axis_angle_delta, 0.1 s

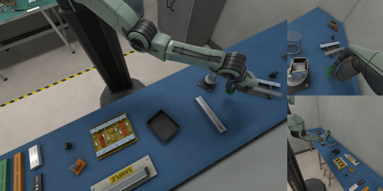R 489 644 88, -1 1 -100, 11 99 1, 1, tips 19 41 149, 21 69 151, 8 54 76, -14 52 68. Camera 736 188 689, -48 2 -88, 22 97 -9

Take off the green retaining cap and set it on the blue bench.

position: 0.0 -0.1 -4.0; rotation: 0.61 -0.78 -0.13 0.7; gripper: 0.1; thumb: 0.2 1.4 -0.4; index: 0.2 -1.4 -0.5; middle: 0.0 0.0 0.0; ring: 0.0 0.0 0.0
